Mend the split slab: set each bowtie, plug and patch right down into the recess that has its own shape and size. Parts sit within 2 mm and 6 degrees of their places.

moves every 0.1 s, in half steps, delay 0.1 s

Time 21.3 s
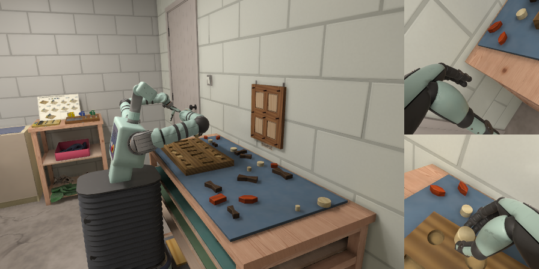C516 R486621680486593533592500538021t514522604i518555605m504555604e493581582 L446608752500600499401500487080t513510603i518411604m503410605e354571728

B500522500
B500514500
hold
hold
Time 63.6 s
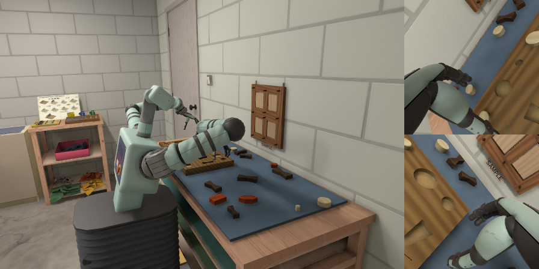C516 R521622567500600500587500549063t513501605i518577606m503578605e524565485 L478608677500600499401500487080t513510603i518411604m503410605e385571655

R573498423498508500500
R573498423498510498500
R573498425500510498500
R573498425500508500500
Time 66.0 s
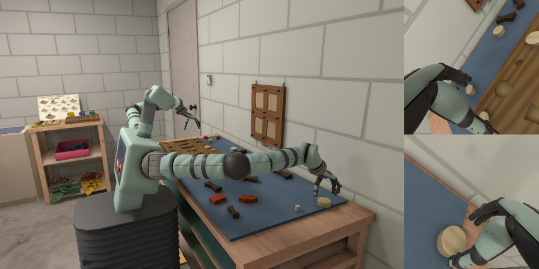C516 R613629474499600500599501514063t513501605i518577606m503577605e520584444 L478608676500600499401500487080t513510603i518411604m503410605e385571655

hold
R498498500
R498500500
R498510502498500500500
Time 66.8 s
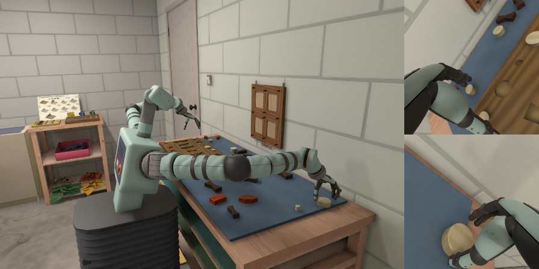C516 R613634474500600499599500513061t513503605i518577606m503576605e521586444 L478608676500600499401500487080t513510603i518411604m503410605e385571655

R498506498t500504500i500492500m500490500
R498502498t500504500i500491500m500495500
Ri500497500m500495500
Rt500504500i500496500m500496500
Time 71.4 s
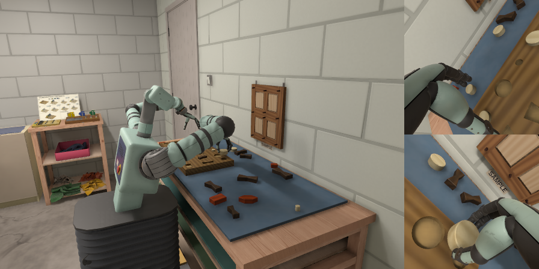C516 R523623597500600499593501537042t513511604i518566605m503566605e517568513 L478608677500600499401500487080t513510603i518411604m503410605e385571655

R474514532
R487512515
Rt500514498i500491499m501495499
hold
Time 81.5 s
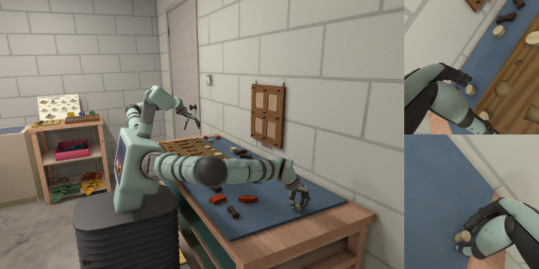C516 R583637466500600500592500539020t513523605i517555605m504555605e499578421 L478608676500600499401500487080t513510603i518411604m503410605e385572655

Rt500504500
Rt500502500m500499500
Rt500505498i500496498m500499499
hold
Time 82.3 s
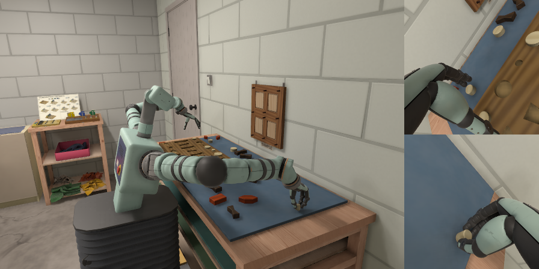C516 R583635466500600500592500539011t513527604i518551605m504550605e498577421 L478608676500600499401500487080t513510603i518411604m503410605e385572655

R471434552t501507498i500494498m500498499
R461450575
R456474588e518488517
R453490595t501508498
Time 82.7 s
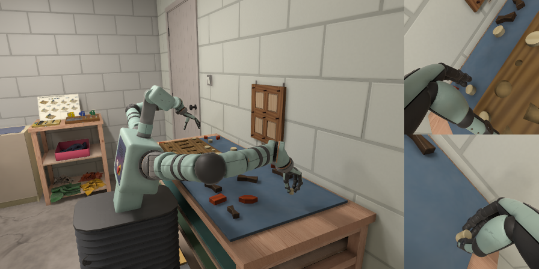C516 R578622477500600500592500539011t513527604i518551605m503549605e498575421 L478608676500600499401500487080t513510603i518411604m503410605e385572655

R453496595500500500500t502509497i499494498m500498499
R453500593i499493498
R453498595
R453498595
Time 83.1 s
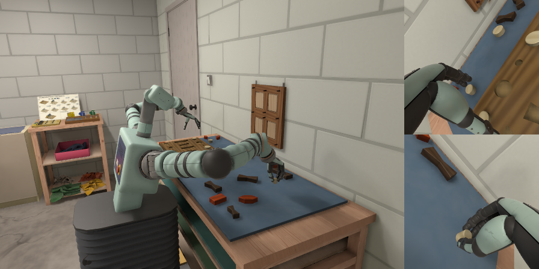C516 R568622498500600499592500539010t513527604i518551605m503549605e504574427 L478608676500600499401500487080t513510603i518411604m503410605e385571655

R453498595
R453498595e545490565
R453496593
R453496593
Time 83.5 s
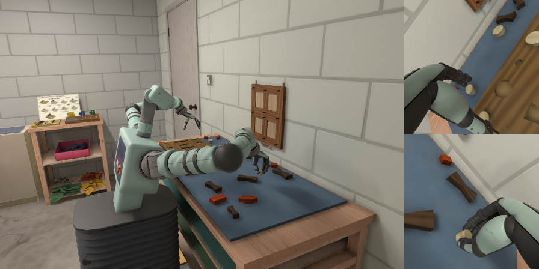C516 R558622519500600499592500539010t513527604i518551606m503549605e514573439 L478608676500600499401500487080t513510603i518411604m503410605e385571655

R451498595
R453498593
R453498593
R452498591
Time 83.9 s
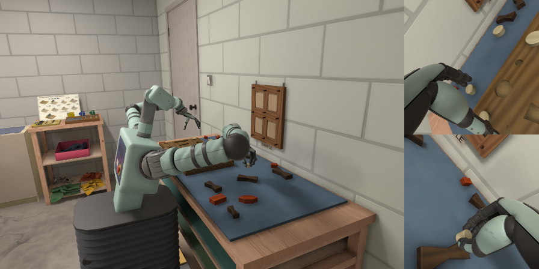C516 R548622541500600499592500539010t513527604i518551606m503549605e522570457 L478608676500600499401500487080t513510603i518411604m503410605e385571655

R452498591
R455496592
R455496592
R453498593
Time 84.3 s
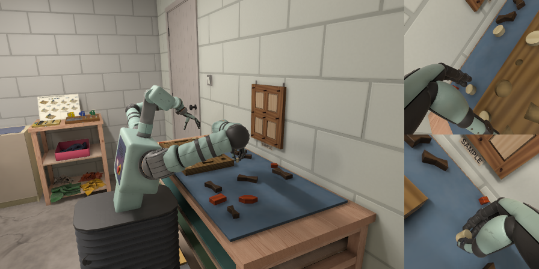C516 R538622562500600499592500539010t513527604i518551606m503549605e525568479 L478608677500600499401500487080t513510603i518411604m503410605e385571655

R452498591502500500500
R457498584
R461498575
R472496554
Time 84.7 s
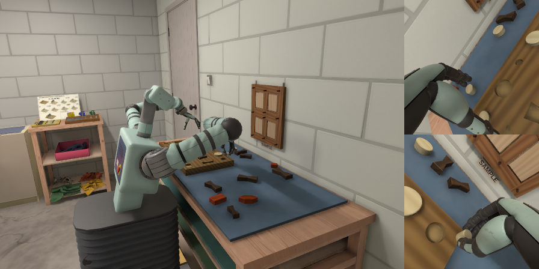C516 R528622583500600499592500538010t513527604i518551606m503549605e522567501 L478608677500600499401500487080t513510603i518411604m503410605e385571655

R482496532
R490498514t500507499
Rt500505499i500494498
hold
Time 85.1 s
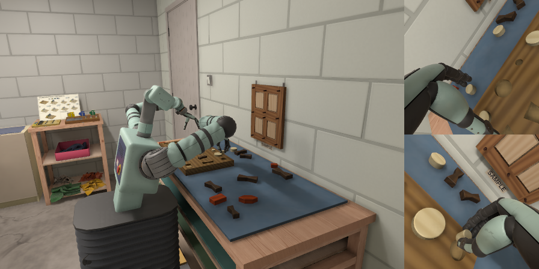C516 R523622592500600499592500538010t513527604i518551605m503549605e518567510 L478608677500600499401500487080t513510603i518411604m503410605e385571655

Ri499495498
Ri499496499m500499500
hold
R499496496
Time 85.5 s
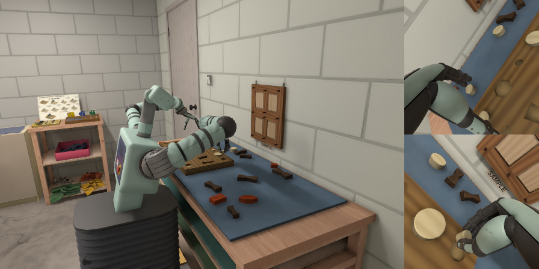C516 R524622592500600500592500538011t513526605i517551605m503549605e519567510 L478608677500600499401500487080t513510603i518411604m503410605e385571655

R499496494
Rt501505499
Rt501504499
Ri500496499
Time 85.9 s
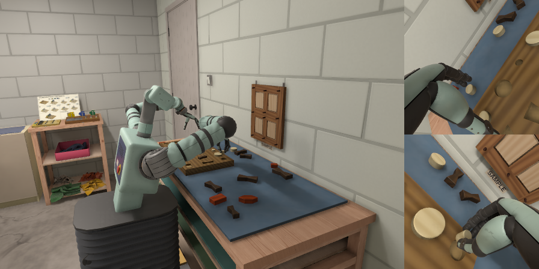C516 R524622592500600500592500539011t513526605i517551606m503549605e519567510 L478608677500600499401500487080t513510603i518411604m503410605e385571655

hold
Rm500500499 B500503500
B500511500
B500523501
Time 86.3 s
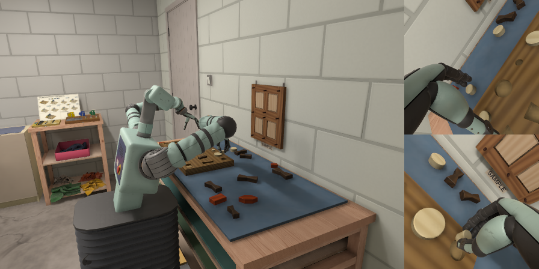C516 R524622592500600500592500539011t513526605i518551606m503549605e518567510 L478608677500600499401500487080t513510603i518411604m503410605e384571655

Rm500499500 B500535501
Rt501506499 B500546501
Rt501506498i500495498 B500554501
Rt501507498i500494498m500498499 B500559502
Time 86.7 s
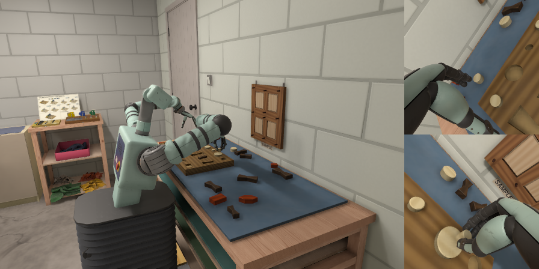C516 R518622605500600500592500539011t513526605i518551606m503549605e513567524 L472608690500600500401500487080t513510603i518411604m503410605e379571669

Rt501506498 B500562502
B500562502
Rt501507498 B500561501
B499556501
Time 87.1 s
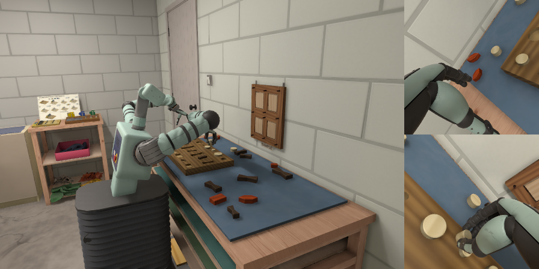C516 R507622632500600500592500539010t513526604i518550605m503549604e503567550 L461608716500600499401500486080t513510603i518411604m503410605e368571694

B499549502
B500540502
B500529501
B500517500
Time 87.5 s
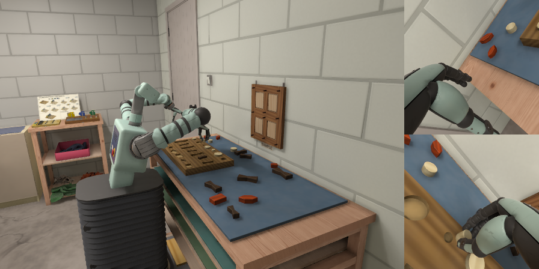C516 R497622653500600500592500540010t513527604i518550605m503549604e494567570 L451609737500600499401500486080t513510603i518411604m503410605e358571714

hold
hold
hold
hold
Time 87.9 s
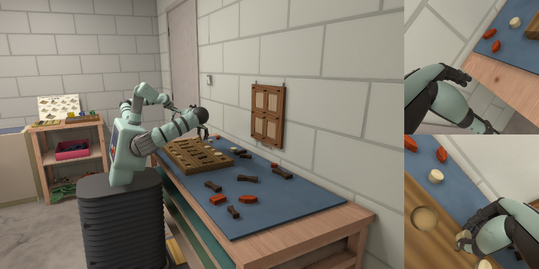C516 R496622656500600500592500540010t513527604i518550605m503549604e493567574 L450608740500600499401500486080t513510603i518411604m503410605e357571718

hold
hold
hold
hold
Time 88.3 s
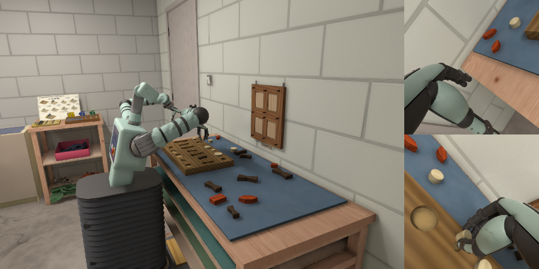C516 R496622657500600500592500540010t513527604i518550605m503549604e492567574 L450609741500600499401500486080t513510603i518411604m503410605e357571718

hold
hold
R502502489500502500500
R506510480
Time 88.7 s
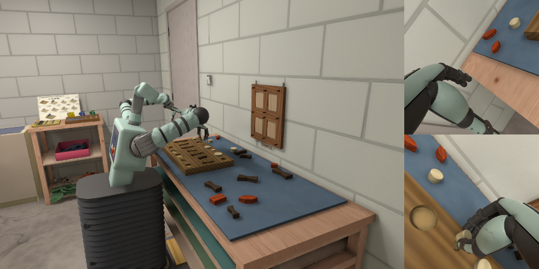C516 R496622656500600500592500540010t513527604i518550605m503549604e492567574 L450608741500600499401500486080t513510603i518411604m503410605e357571718

R507514482
R504514489500502500500
hold
hold
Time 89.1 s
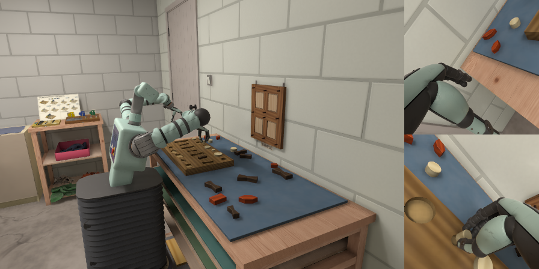C516 R498626653500600500592500538010t513527604i518550605m503549604e494568572 L450608741500600499401500486080t513510603i518411604m503410605e357571718

hold
hold
R497502496504500501500
R497508494508500500500
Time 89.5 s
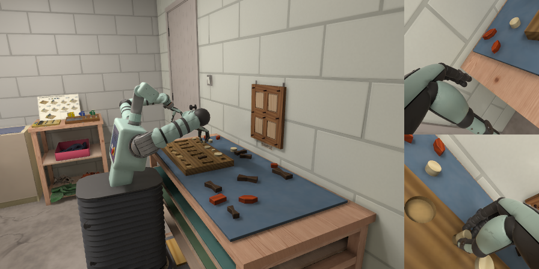C516 R498626654500600500592500538010t513527604i518550605m503549604e494568572 L450608741500600499401500486080t513510603i518411604m503410605e357571718

R497508496
R498506498
R498504498
R499504496
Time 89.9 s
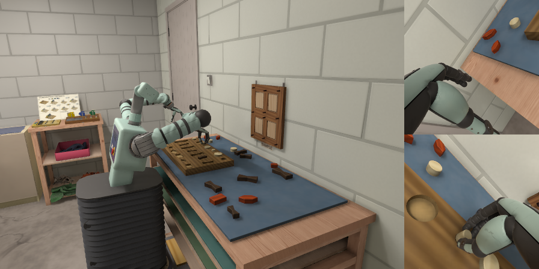C516 R497628653500600503592499538010t513527604i518550605m503549604e495570571 L450608741500600499401500486080t513510603i518411604m503410605e357571718

R499504496i499494498
R500504498
hold
Rt501508498i499493498m501498500
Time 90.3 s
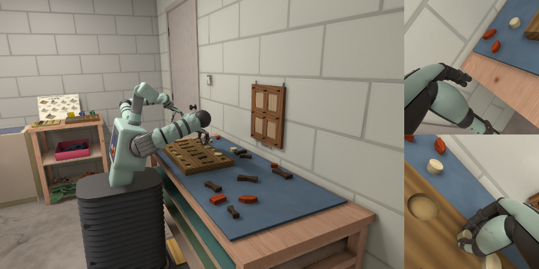C516 R497629653500600503592499538010t513527604i518550605m503549604e495571571 L450608741500600499401500486080t513510603i518411604m503410605e357571718

Rt502509498
Rt502510498i500492498
Rt501507498i500494498
Rt500502499i500498499m500500499
Rt500499500i499501500m500501500
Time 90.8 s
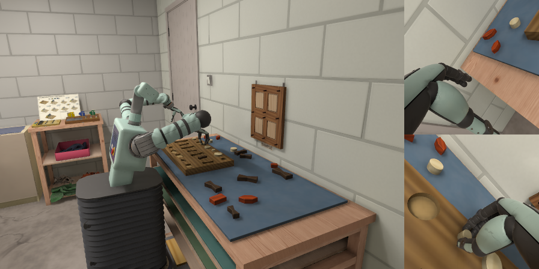C516 R497629653500600503592499538010t513527605i518550606m504548605e495571572 L450608741500600499401500486080t513510603i518411604m503410605e357571718

R499494496t500499500i500502500m500502500
R499488496t500498500i500502500m500502500
R502480498t500498500i500502500m500503500
R504476499t500496500i500504500m500504500
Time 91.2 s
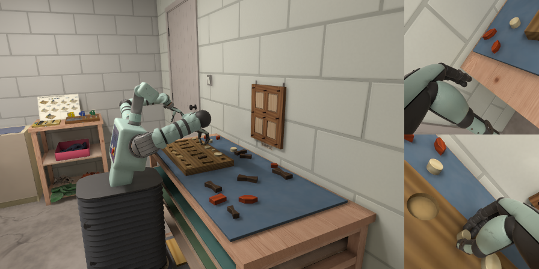C516 R498629653500600503592499538014t513525605i518553606m504550605e495570571 L450608741500600499401500486080t513510603i518411604m503410605e357571718

R513480504
R522486508496500501500t500499500i500503500m500504501
R517494505
R508500500498500500500
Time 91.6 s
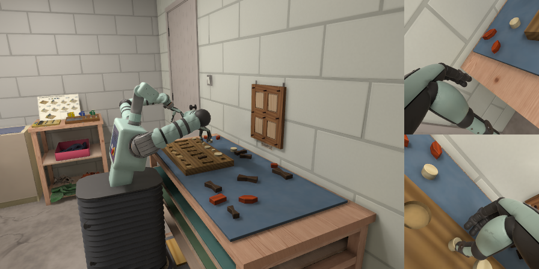C516 R501625655500600502592500538021t513521605i518556606m504554605e494569572 L450608741500600499401500486080t513510603i518411604m503410605e357571718

R502504498m500502500
R500506498
R500510498
R502514498
